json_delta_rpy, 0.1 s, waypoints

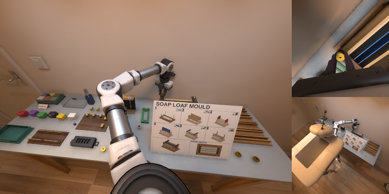R 821 -56 992, 0 0 -100, -53 -85 0, 24. Base. Camera 252 8 1487, 73 7 -68, 10 -100 0

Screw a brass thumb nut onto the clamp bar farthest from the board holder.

{"arm": {"position": {"x": 0.3, "y": -0.8, "z": -0.7}, "rotation": {"roll": 0.0, "pitch": 0.0, "yaw": 0.5}, "grip": 0.33}, "base": {"forward": 0.1, "left": 0.0, "turn_left": 0.0}}
